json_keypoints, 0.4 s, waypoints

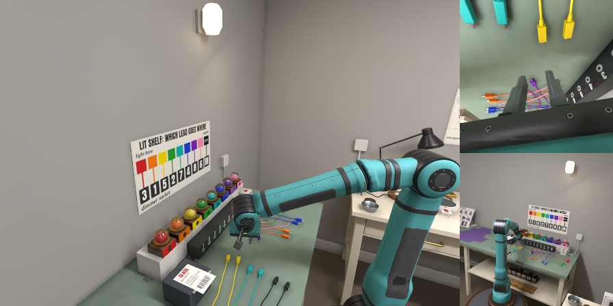R 491 192 79, 27 -38 -88, 81 59 0, 30. Camera 5 828 681, 64 -71 -29, -74 -67 1
{"arm": {"points": [457.8, 237.5, 185.2, 470.4, 177.5, 79.1, 510.7, 206.5, 79.1]}}

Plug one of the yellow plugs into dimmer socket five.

{"arm": {"points": [455.6, 293.4, 151.4, 465.6, 230.3, 46.8, 507.6, 256.9, 46.7]}}
